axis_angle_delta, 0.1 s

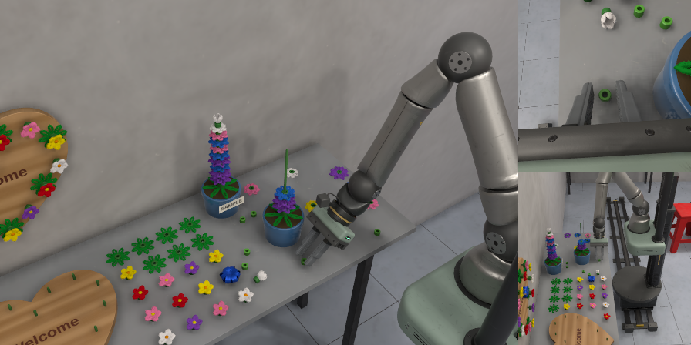R 339 305 24, 3 70 -71, 100 -3 0, 27. Camera -311 879 1050, 62 -42 -66, -55 -83 1

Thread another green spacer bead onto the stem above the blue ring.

position: 0.0 0.0 -0.6
